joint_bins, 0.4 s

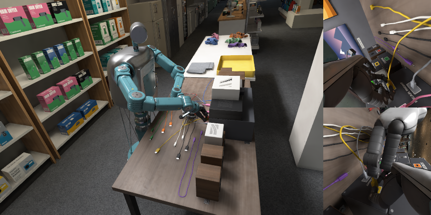R joints 82 52 -90 85 108 -32 -90, 608 -234 106, 62 -1 -78, -6 100 -6, 6, tips 20 33 107, 18 61 108, 7 45 62. L joints 67 -10 -91 71 -11 -42 1, 544 -229 133, 94 -6 -35, 7 100 0, 34, tips 16 -12 109, 15 -80 110, 7 -43 74. Torso joints 302. Base. Camera 740 -1224 830, -34 78 -52, 94 33 -12

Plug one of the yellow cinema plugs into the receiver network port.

128 128 128 128 128 128 128 0 128 128 128 128 128 128 128 128 128 128 154 129 173 132 109 122 88 128 128 128 128 128 128 128 128 128 128 128 128 128
